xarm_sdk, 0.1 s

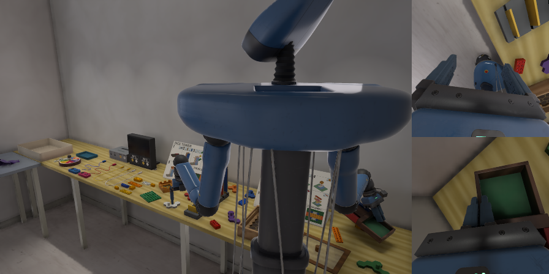R 431 -551 118, -27 -40 -87, -61 78 -16, 8. L 418 448 155, 3 1 -100, 37 -93 0, 94. Base. Camera -909 110 881, 95 15 -26, 15 -99 -1
right.set_servo_cartesian([430.7, -550.7, 118.4, -169.4, -27.1, -146.9])
right.set_gripper_position(68)
left.set_servo_cartesian([418.1, 447.6, 154.8, 179.9, -1.8, 21.5])
left.set_gripper_position(850)
base.move(0.0, 0.0, 0.0)

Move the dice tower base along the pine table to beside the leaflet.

right.set_servo_cartesian([436.8, -531.3, 130.6, -168.8, -20.4, -153.6])
right.set_gripper_position(0)
left.set_servo_cartesian([417.7, 447.8, 154.7, 179.9, -1.9, 21.5])
base.move(0.0, 0.1, 0.0)
